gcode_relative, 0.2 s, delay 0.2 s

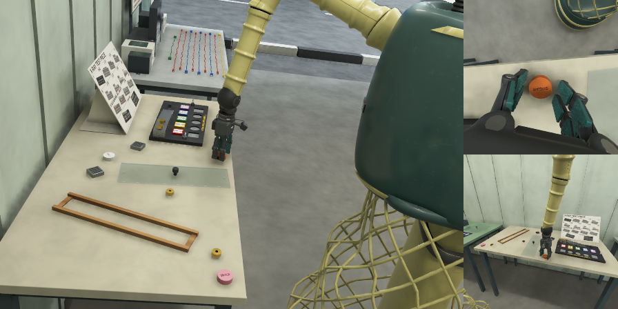R 645 -274 26, 0 0 -100, 6 100 0, 58. Base. Camera 319 1169 835, 17 -86 -48, -96 -26 13

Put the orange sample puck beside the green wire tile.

G91 G1 X0.0 Y0.0 Z0.0 A0.0 B0.0 C0.0 S25.9
